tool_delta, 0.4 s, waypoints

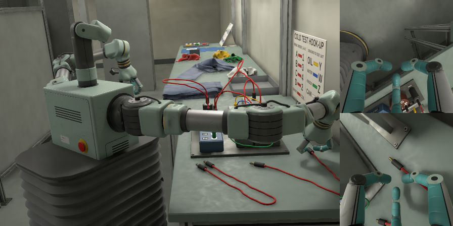R 450 522 1164, -3 81 59, 5 59 -81, 25, tips 0 -21 133, 18 10 133, -18 10 133. L -210 410 1685, 14 97 22, 2 -22 97, 22, tips 0 19 133, 17 -9 133, -16 -10 133. Base. Camera 561, -2 29 96, 100 8 0

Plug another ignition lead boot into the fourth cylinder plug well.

R522490539500500501501t500500500i501500500m499500500 L500500500500500500501i500500500m499500500 B500500500
